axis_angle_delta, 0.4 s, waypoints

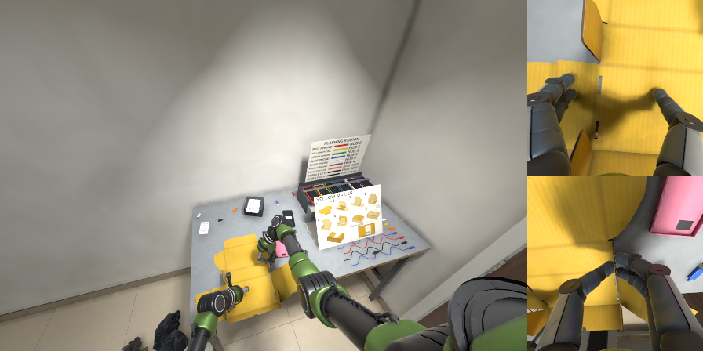R 596 -149 869, -14 0 -99, 3 -100 -1, 0, tips 0 -8 145, 12 8 146, -12 8 146. L 506 38 841, 48 5 -88, 3 -100 -5, 110, tips 0 64 145, 12 -63 146, -12 -63 147. Base. Head -13 37. Camera 115 -20 1776, 78 -18 -60, -22 -98 0

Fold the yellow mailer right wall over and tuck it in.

right position: -0.3 0.0 0.3; rotation: 0.05 -1.00 0.01 3.6; gripper: 0.0; thumb: 0.0 1.5 -0.7; index: 0.0 -1.1 -0.5; middle: 0.0 -1.1 -0.5
left position: 0.0 0.2 -0.9; rotation: 0.93 0.14 0.33 1.3; gripper: 9.5; thumb: 0.0 -0.6 0.2; index: 0.0 0.0 0.0; middle: 0.0 0.8 0.2
base: 0.0 0.0 0.0
